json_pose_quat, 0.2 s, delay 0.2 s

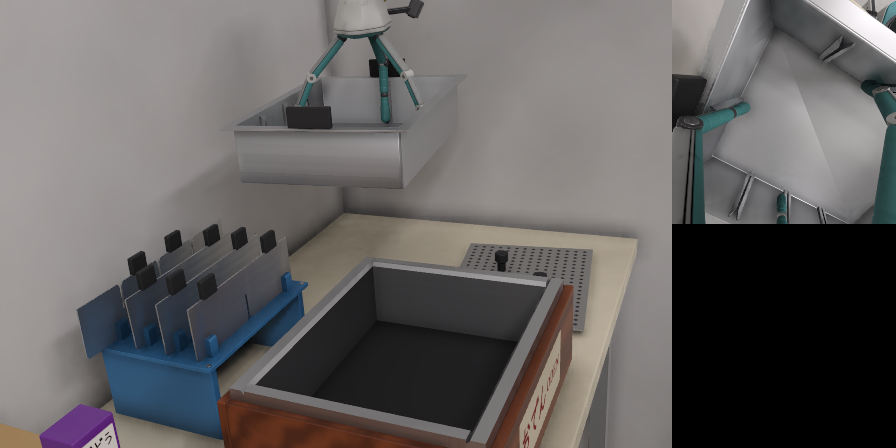R 448 -576 1035, -2 -5 -100, 34 94 -5, 175, tips 0 -63 202, 106 57 187, -107 57 187. Base. Camera 456 583 1325, 5 -93 -36, -100 -2 -9
{"arm": {"position": [0.448, -0.576, 1.035], "rotation": [0.007, -0.175, -0.984, 0.026], "gripper": 0.175, "thumb": [0.000, -0.063, 0.202], "index": [0.106, 0.057, 0.187], "middle": [-0.107, 0.057, 0.187]}, "base": [0.000, 0.000, 0.000]}

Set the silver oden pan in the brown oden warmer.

{"arm": {"position": [0.426, -0.469, 1.024], "rotation": [0.008, -0.189, -0.982, 0.013], "thumb": [0.000, -0.085, 0.197], "index": [0.115, 0.076, 0.175], "middle": [-0.116, 0.076, 0.174]}}
